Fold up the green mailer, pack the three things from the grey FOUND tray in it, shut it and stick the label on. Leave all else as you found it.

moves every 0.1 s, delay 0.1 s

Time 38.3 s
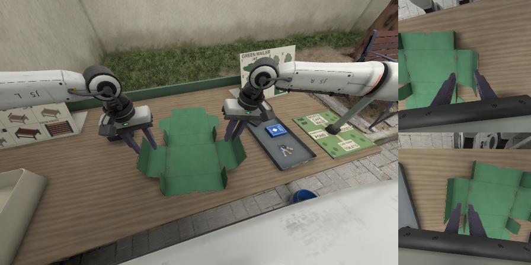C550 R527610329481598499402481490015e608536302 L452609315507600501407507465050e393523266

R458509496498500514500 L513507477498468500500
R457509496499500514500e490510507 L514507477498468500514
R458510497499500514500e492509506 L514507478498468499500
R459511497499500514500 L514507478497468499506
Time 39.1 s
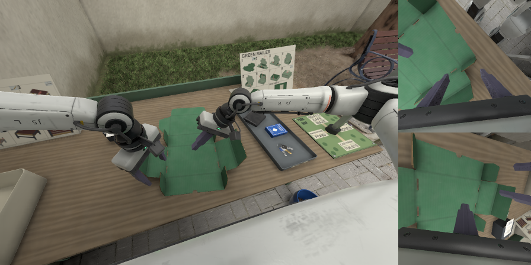C550 R490623326443582494419442491000e598550308 L463617298504600502475502403086e397521268

R463525496499501513500 L505513490498474502500
R470522497499500511500 L504511492498478502500
R479515498499500508500 L503507494499485502500
R488509499500500504500 L502504496500491501500
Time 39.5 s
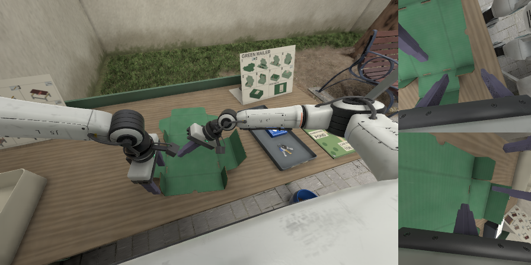C550 R476632324430571492429430493000e592561308 L465622294500600500507500400089e400522271

R495504500 L501502498500496500500
hold
L500499501500500500500
hold
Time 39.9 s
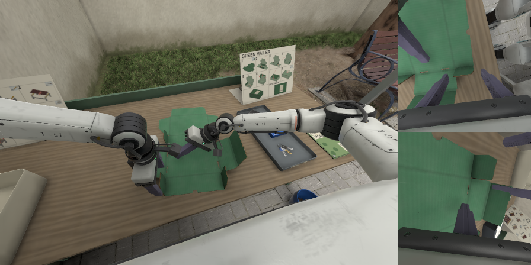C550 R475633324429570493430429493000e591562308 L465622293500600500511500401089e401522272

R500500500 L500500500
hold
R499501499 L500503500
R498504499 L500506501
R495508499 L499514501
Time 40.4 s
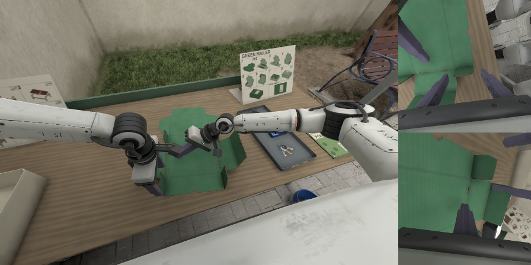C550 R474634324429570493430429493000e590562308 L465623294500600500510500401089e401523272

R492512500 L499523502
R490514500 L498528503
R490514501 L498527504500499500500
R493514501 L499520503
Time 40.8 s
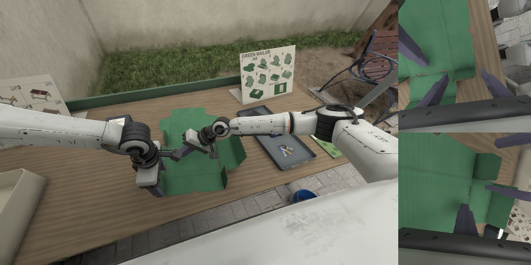C550 R471639324429570493430429493000e586566308 L464633295500600500511500401089e402530274

R497514500 L499512504
R500510500500500500500 L500502506
R501510500 L499493509e501493500
L499486512
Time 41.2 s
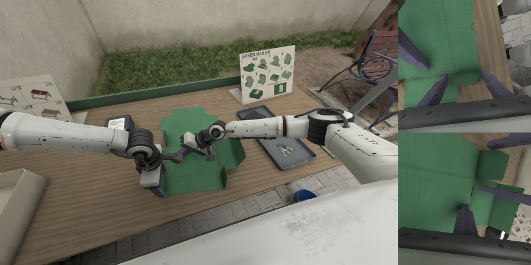C550 R469642325428569493431428492000e584568308 L464637297500600500511500401089e403531275

L499484514
R501509499 L498483519
L497482524
L497484531
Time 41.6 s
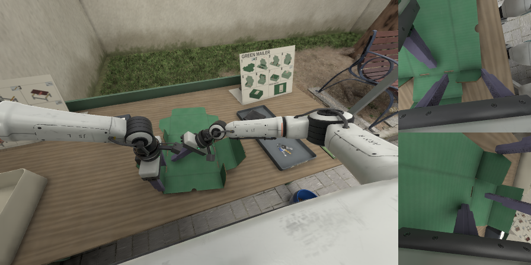C550 R469642325428569494431428492000e584568309 L464630302500600499511499401091e403528275

L496488535
L496493538
L496500538
L497507536
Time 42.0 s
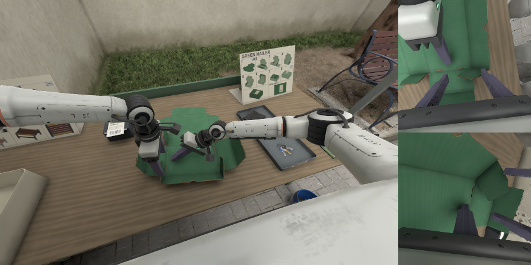C550 R469642326428569494431428492000e584568309 L462624317500600498511498401090e407528277

L497512531
L496504523502500500506
L496486513
L497478507503500500500
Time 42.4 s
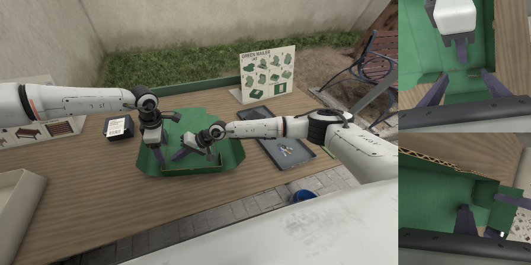C550 R469642325428569494431428492000e584568308 L461625326500600498511498401093e410530279

L499487503
hold
hold
hold
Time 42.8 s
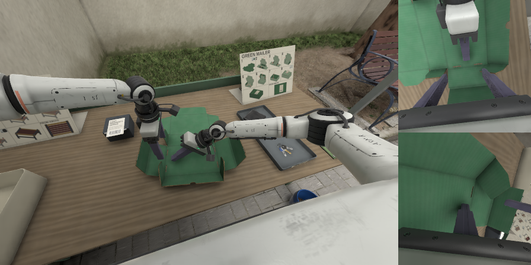C550 R469642325428569494431428492000e584568308 L461620327500600501511501401096e409528278

L499500501
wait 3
L497500520500500500513
L495501539501500500525
L495507544502500500500
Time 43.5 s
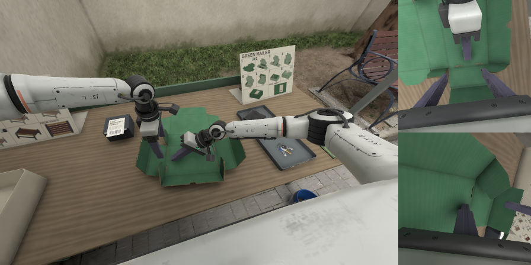C550 R469642325428569494431428492000e584568308 L460620333500600501511501401096e413530280

L495514539502500501532
L496526524502500501500
L499537509
L500537499e505516501
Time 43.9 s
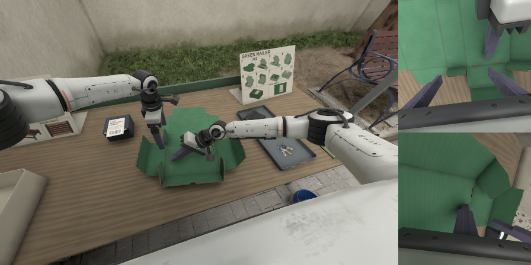C550 R469642325428569494431428492000e584568308 L458628346499600503511503401128e421540283

L501528494
L501511492499500500500
L501497490498500499500
L502489487496500499500
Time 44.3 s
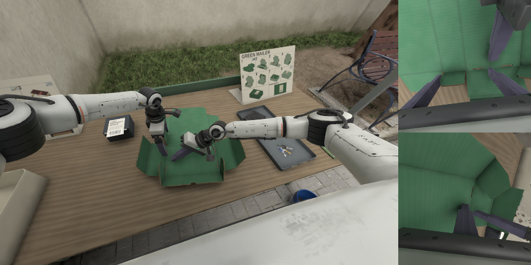C550 R469642325428569493431428492000e584568308 L458636344500600504511504401128e420541283

L502485485494500499500
L503482482492501499500
L503481479491501499500
L503480474489500499500
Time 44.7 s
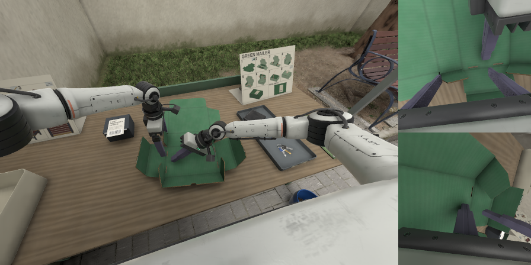C550 R469642324428569492431428492000e584568308 L459629339501600497511497401128e418537282

L504481469487500499500
L505487466488500499500
L504493465491500499500
L504501464493501499500
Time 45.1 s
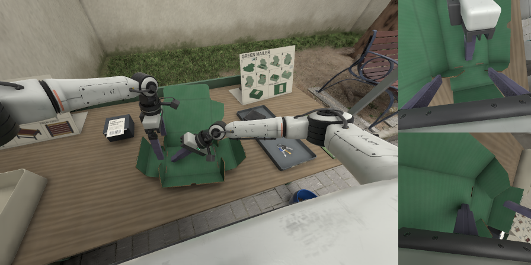C550 R469642324428569492431428492000e584568308 L461622327502599483512483402128e415534281

L503508466
L502513474503500501500
L501514485510500501500
L500507498510500501500
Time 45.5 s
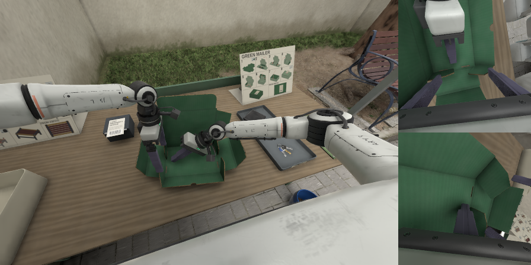C550 R469642325428569493431428492000e584568308 L462625315501599489511489401128e407531278

L499503513507500501491e500494499
L498505517
L499509511500500500472
L499511507
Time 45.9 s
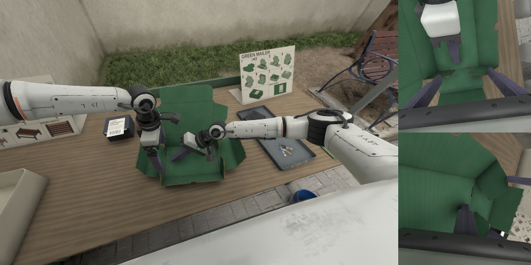C550 R469642325428569493431428492000e584568309 L462623320500600495511495401110e409530278

L499511505500500500481
L499513505
L500512504501501500485
L499514505503501500500
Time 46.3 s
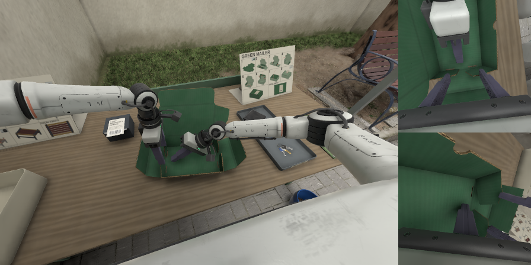C550 R469642325428569493431428492000e584568309 L462625322500600495512495401070e410531279

L499513504503500500491
L499514503503500500500
R503507500 L499513502503500500496
R508496501 L498514501
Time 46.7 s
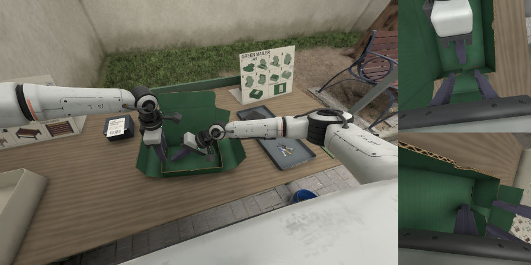C550 R469642325428569493431428492000e584568309 L462626324500600500511500401049e409531279

R517482501499500497500 L498513500
R526468504500500497500
R534462505501500495500
R542464504501502493500e534467492
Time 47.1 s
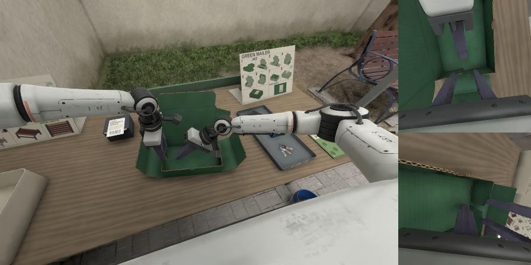C550 R478632325431572493428431492000e594559308 L462626324500600501511501401048e409531279

R547468502502505492500e536466487
R550472500500510490500
R551476499497514489522
R550481499492521489500
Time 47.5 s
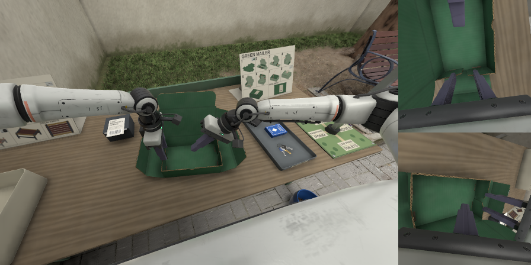C550 R499618326441581502419441500000e610546300 L462626324500600501511501401048e409530279

R548485499487527489538
R547488500484530490500
R546490501484532491540
R541494503486533494523
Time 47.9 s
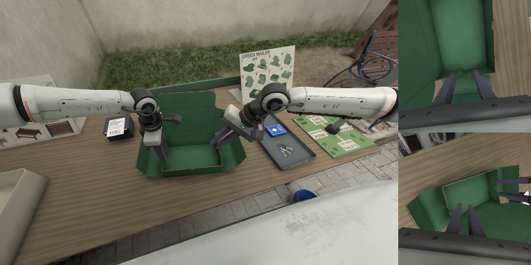C550 R520611325456589507420457543038e620541291 L462626324500600501511501401048e409530279

R536499507488534498507
R533502510490534501500
R531504512491534502503
R530504512491535502500
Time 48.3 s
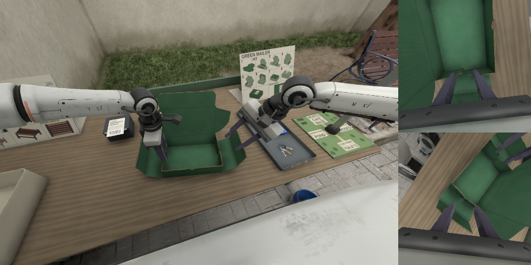C550 R536610328462592513453469583056e626540281 L462626324500600501511501401048e409530279

R530504512491534502500
R527504510493530502500
R522503509494525501504
R515502506496518500500
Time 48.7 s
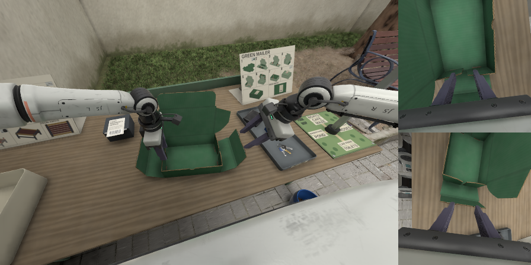C550 R548611332467592519498479598060e630539274 L462626324500600501511501401048e409530279

R509502505497511500500
R504502503
hold
hold
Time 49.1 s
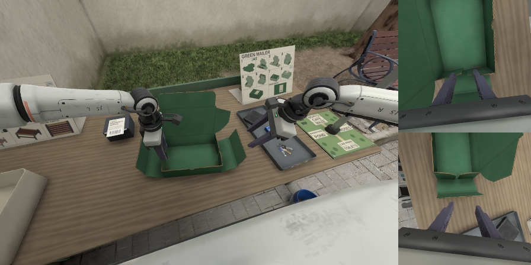C550 R552612333469593520512483598060e631539273 L462626324500600501511501401048e409530279

R500501501500500500500
hold
R499502501
R498507501
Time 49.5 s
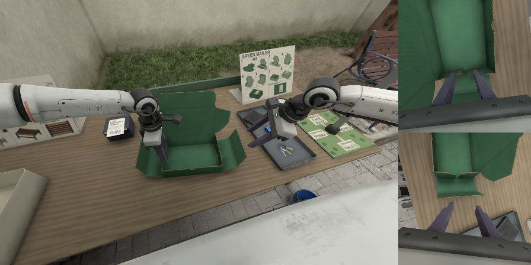C550 R552612333469593521512482598060e631539273 L462626324500600501511501401048e409530279

R498514501
R497525501500500501500
R495533501500500502500
R491535500500500502500
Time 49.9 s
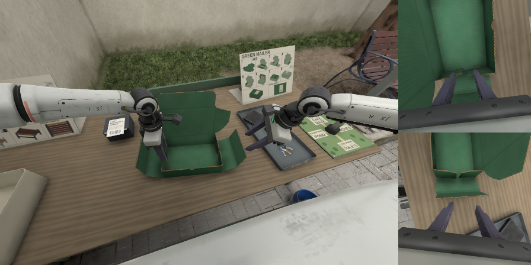C550 R550623333467592520512483598060e630541275 L462626324500600501511501401048e409530279

R486530500e493505515
R479512499500500498500e489501521
R474494500500501495500
R472486498499502493500
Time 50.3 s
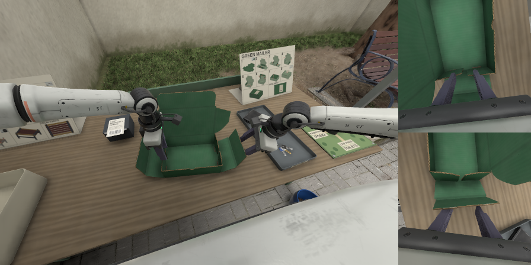C550 R542627332470593521512482598060e625542283 L462626324500600501511501401048e409530279

R470484498499502492500
R469487498499503493500
R468492498499506495500
R469496499499510497500
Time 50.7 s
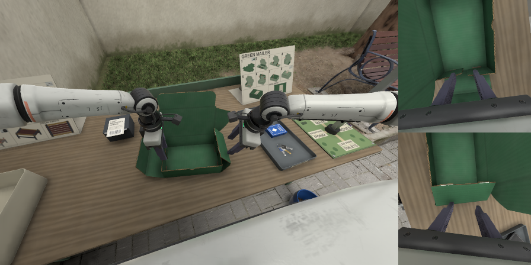C550 R529621330481596521516482597060e614542297 L462626324500600501511501401048e409531279

R471499500499513499500
R475506501501513500500
R479514501502511500500
R484518501502507500500
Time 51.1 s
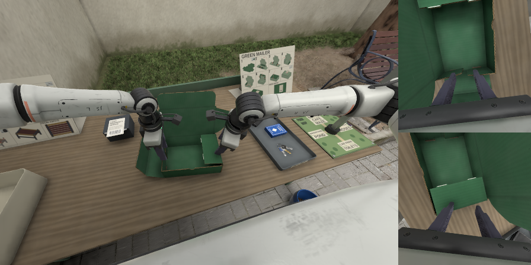C550 R518623330486596525534481592060e602545307 L462626324500600502511501401049e409531279

R491520502503502499500
R497518502505499498500e493506504
R499517501507497498500
R501517502508494498500
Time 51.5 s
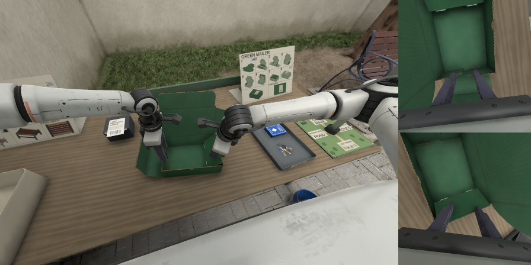C550 R516626330488593534533471590060e597547310 L462626325500600502511502401048e409531279

R503516502509491498500
R506515502508491499500
R506513502506493500500
R505512502502495500500
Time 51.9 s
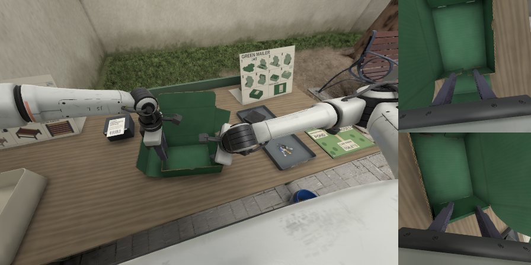C550 R517628330485587548523456587060e599550308 L462626324501600502511502401048e409531279

hold
hold
L498508498499500501500
L497503496501500501504
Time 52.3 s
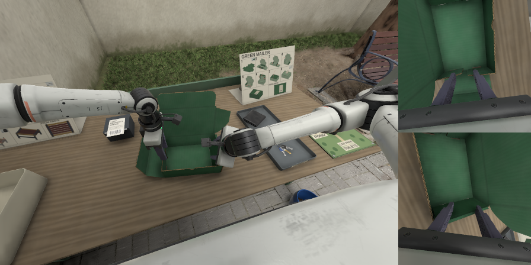C550 R517628330483586548521455587060e600550307 L462626324500600502511502401050e409530279

L494493494504498499500
L490482493508496497511
L481473497511492494500
L472471498511489492500
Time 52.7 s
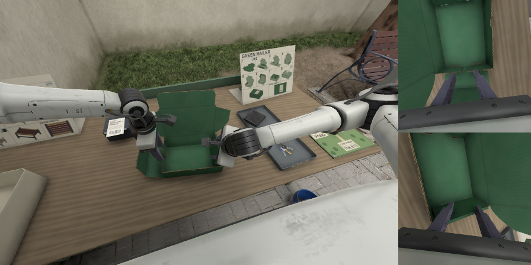C550 R517628330484586549521455587060e600550307 L458619321504599514518513402061e399524271

L462476500508490491500e457488459
L456484502504493491500
L458493501502496493500
R503510500 L464500500501498495500
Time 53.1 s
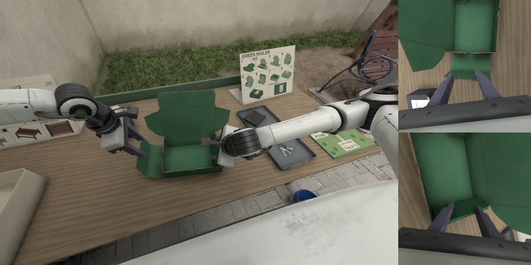C550 R517627330484586549521455587060e600550307 L440611321514596524531518407060e382523254

L476503499500499497500
L485503500500500499500
R503510500497500500500 L493502501
hold
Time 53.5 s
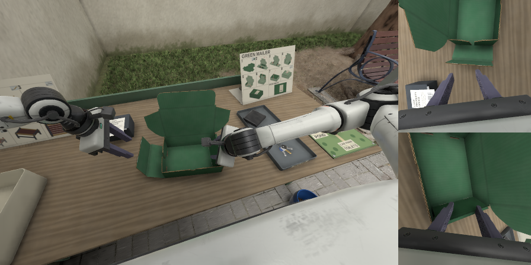C550 R517627330484586549521455587060e600550307 L433611320517595524532518407060e377525247

hold
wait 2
L500502502
hold
hold
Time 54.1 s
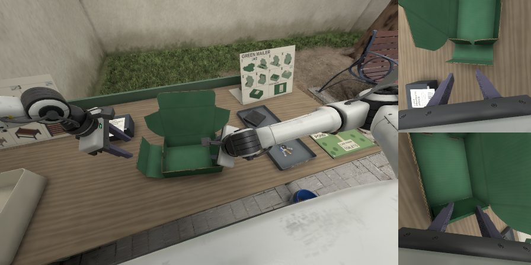C550 R517628330483586549522455587060e600550306 L433612321517596524532518407060e377525248

hold
L501506501
L502513501500500499500
L502524501
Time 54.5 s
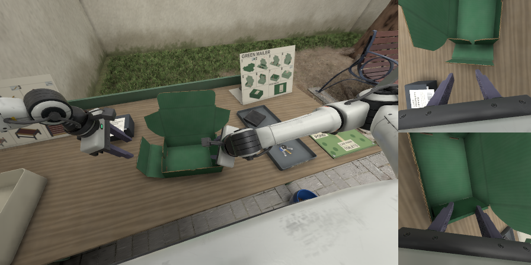C550 R517628330483586549522455587060e600550306 L433614321517595524532518407060e377526248

L503533500500499499500
L507536500e503513508
L510531501501499499500e506511511
L518513502500499500500
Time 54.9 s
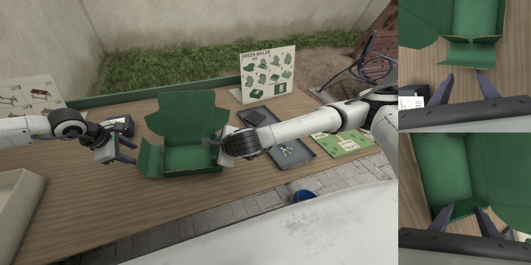C550 R517627330483586549522455587060e600550306 L436628320518595525534518408060e379532252

L525494504499500501500
L529485504499500503500
L530484504499499503500
L531487505499497502500
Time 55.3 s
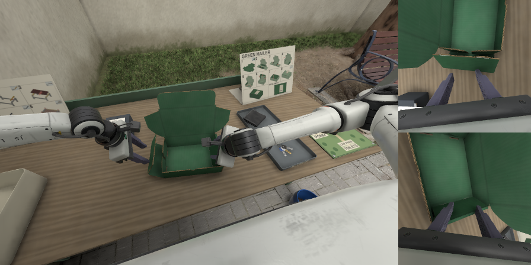C550 R517628330483586549522455587060e600550307 L447623322515596524534518408060e385529260

L531491505499495501500
L530495506500491501500
L528499506501487500500e524494520
L524506506501487500500
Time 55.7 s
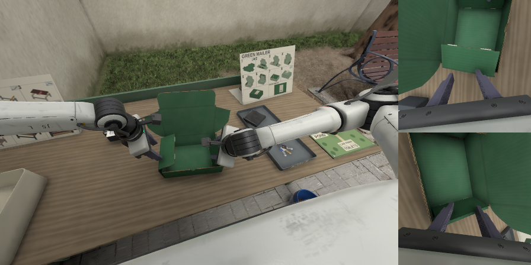C550 R517628330483586549522455587060e600550307 L460621323510596525545518413061e395526269

L518514505502489501500
L514518503502493501500
L511522503503498500500
L509526503505501501500
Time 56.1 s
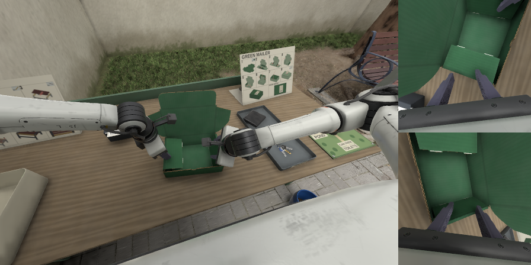C550 R517628331484585549522454586061e600551307 L464623325505596528553521418059e401527274

L508528503508502502500
L506528503511504503500
R500503503499500500500 L500503503498500500500
L499504504494497498500
